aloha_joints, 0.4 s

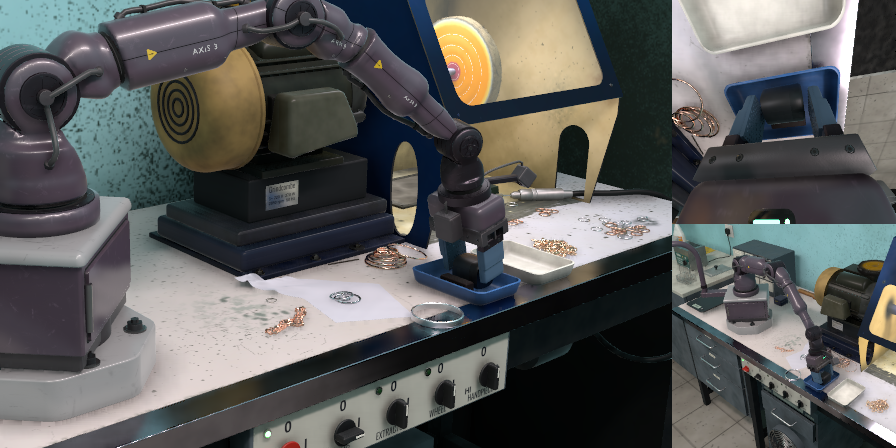R joints -34 73 -2 56 8 37 -17, 489 330 36, 18 18 -97, 70 -71 0, 55. Camera 359 -1096 528, -4 95 -30, 100 5 3
[-0.596, 1.266, -0.037, 0.984, 0.139, 0.644, -0.289, 0.58]

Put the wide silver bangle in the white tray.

[-0.654, 1.193, -0.160, 0.932, 0.170, 0.928, 0.040, 0.89]
